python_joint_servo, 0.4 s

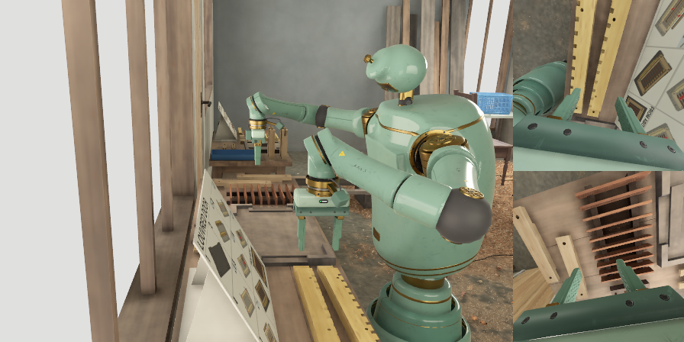R joints 89 71 -65 98 133 -128 73, 491 -431 139, -1 -1 -100, 1 100 -1, 64. L joints 84 74 -60 127 139 -128 8, 403 330 141, 0 0 -100, 100 0 0, 64. Torso joints 230. Base. Camera 598 1220 553, -6 -96 -27, -100 6 2
right.servo_j([1.553, 1.238, -1.139, 1.716, 2.321, -2.242, 1.272])
right.gripper.move(0.064)
left.servo_j([1.474, 1.292, -1.055, 2.221, 2.432, -2.242, 0.145])
left.gripper.move(0.064)
torso.move(0.230)
base.move(0.000, 0.000, 0.000)

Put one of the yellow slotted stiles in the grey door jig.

right.servo_j([1.551, 1.237, -1.140, 1.715, 2.320, -2.242, 1.272])
left.servo_j([1.398, 1.348, -1.039, 2.256, 2.352, -2.161, 0.075])
left.gripper.move(0.054)
